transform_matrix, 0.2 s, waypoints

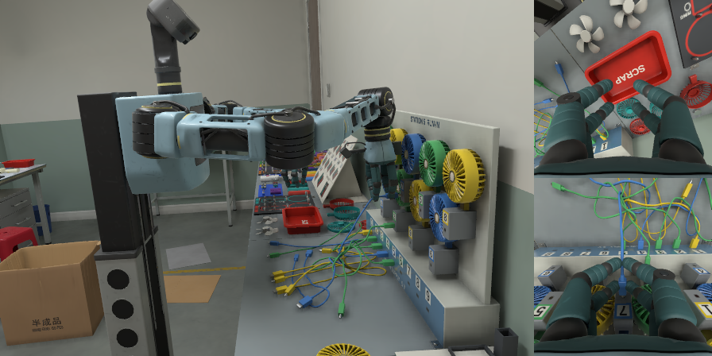R 564 -99 1018, 7 0 -100, 1 100 0, 0, tips 18 -9 131, 19 7 131, -19 10 130, -19 -11 130. L 377 320 964, 0 0 -100, 48 88 0, 26, tips 18 21 131, 19 -21 131, -19 -21 131, -19 21 131. Base. Camera 304 -1063 1288, -2 98 -22, 100 0 -7
right matrix: -0.998 0.011 0.068 0.564 0.011 1.000 -0.003 -0.099 -0.068 -0.002 -0.998 1.018; gripper: 0.000; thumb: 0.018 -0.009 0.131; index: 0.019 0.007 0.131; middle: -0.019 0.010 0.130; ring: -0.019 -0.011 0.130
left matrix: -0.876 0.482 0.002 0.377 0.482 0.876 0.003 0.320 -0.001 0.003 -1.000 0.964; gripper: 0.026; thumb: 0.018 0.021 0.131; index: 0.019 -0.021 0.131; middle: -0.019 -0.021 0.131; ring: -0.019 0.021 0.131
base: 0.000 0.000 0.000

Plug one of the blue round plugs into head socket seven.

right matrix: -0.997 0.011 0.071 0.572 0.011 1.000 -0.003 -0.099 -0.071 -0.002 -0.998 1.018; thumb: 0.018 0.025 0.106; index: 0.019 -0.037 0.088; middle: -0.019 -0.033 0.092; ring: -0.019 0.032 0.092
left matrix: -0.879 0.476 0.004 0.377 0.476 0.879 0.002 0.320 -0.003 0.004 -1.000 0.963
base: 0.000 0.001 0.000
